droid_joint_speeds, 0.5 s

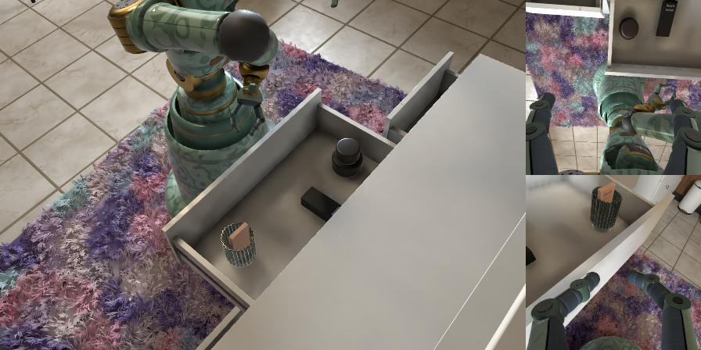R joints 119 -4 -134 134 87 -103 -95, 275 -125 146, 43 -75 -50, -74 -61 28, 20, tips 0 -16 96, 0 15 97. L joints 149 25 -109 82 132 -100 144, 388 73 427, 1 1 -100, 0 -100 -1, 83, tips 0 50 96, 0 -49 97. Torso joints 179. Camera 799 -565 916, -44 39 -81, 74 67 -8

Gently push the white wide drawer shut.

[-0.37, -0.42, -0.40, -0.19, -0.39, -0.04, -0.18, 0.75, 0.000, 0.000, 0.000, 0.000, 0.000, 0.000, 0.00, 0.00, 0.00, -0.01, 0.00, -0.01, 0.00, 0.00, 0.000, 0.000, 0.000, 0.000, 0.000, 0.000, -0.003]
